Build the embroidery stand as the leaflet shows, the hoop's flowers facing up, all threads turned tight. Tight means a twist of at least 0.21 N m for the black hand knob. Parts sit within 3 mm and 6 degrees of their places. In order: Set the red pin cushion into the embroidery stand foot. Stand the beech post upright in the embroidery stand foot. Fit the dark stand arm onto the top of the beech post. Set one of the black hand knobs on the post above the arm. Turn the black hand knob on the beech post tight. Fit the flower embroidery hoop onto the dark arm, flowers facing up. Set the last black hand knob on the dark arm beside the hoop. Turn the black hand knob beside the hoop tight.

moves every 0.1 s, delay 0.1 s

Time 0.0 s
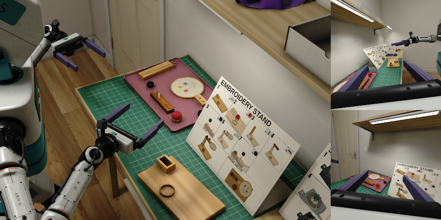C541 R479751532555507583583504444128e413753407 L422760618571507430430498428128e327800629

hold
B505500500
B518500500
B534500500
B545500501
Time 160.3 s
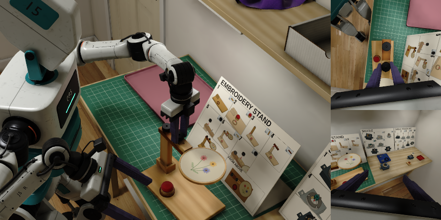C541 R485736428576564496495500400128e378733399 L507765516498600502569499572031e475717579

hold
hold
hold
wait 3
L500490500500500500532
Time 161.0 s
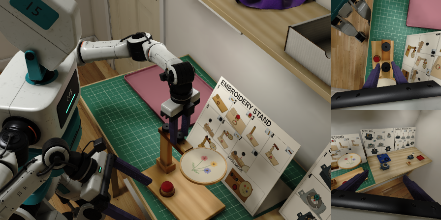C541 R485736428576564496495500400128e378733399 L507765516498600502570499572042e475717579

L500480500499500500500
L501479498494501496500
L502483497489503492500
L502485496484504490500
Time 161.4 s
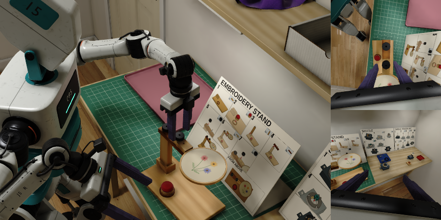C541 R485736427576564496495500400128e378733399 L507758516503600496571501571074e475713585

L500487495482504489500
L498487494481505487500e502506547
L495485493480506486500
L491483493480506485500
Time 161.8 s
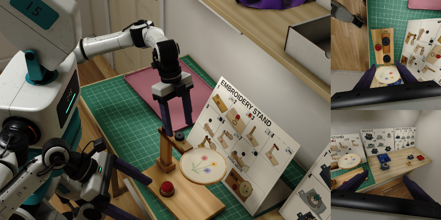C541 R485736427576564496495500400128e379734399 L507751513520593469576505564074e476716605

L487482494481507484500
L478480497484509483500
L470478499488510482500
L461477502495511482500
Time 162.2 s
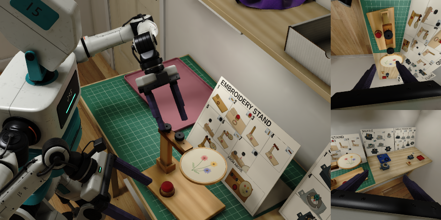C541 R485736428576564496495500400128e379734399 L499743511537573443584500554074e474720621

L456478504501510482500
L460479504505507484500
L468481503508505488500
L478486501508503492500
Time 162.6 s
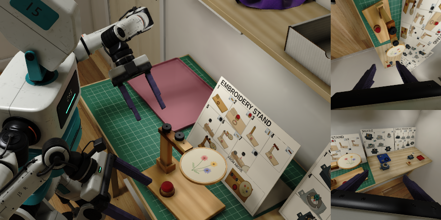C541 R485736428576564496495500400128e379734399 L482733513547564439587476543074e471711622

L485492499506501494500
L493496499
hold
L500500500
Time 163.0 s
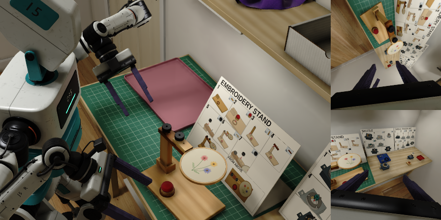C541 R485736427576564496495500400128e379734399 L477729513551564443586467539074e470706618

hold
hold
L500500500
hold
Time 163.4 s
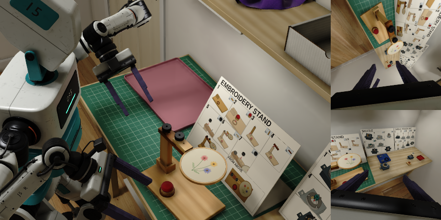C541 R485736428576564496495500400128e379734399 L477729513551564443586467539074e470706618

hold
hold
hold
hold
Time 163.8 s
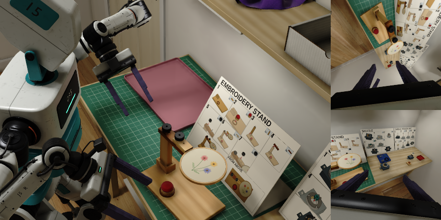C541 R485736428576564496495500400128e379734399 L477729513551564443586467539074e470706618

done
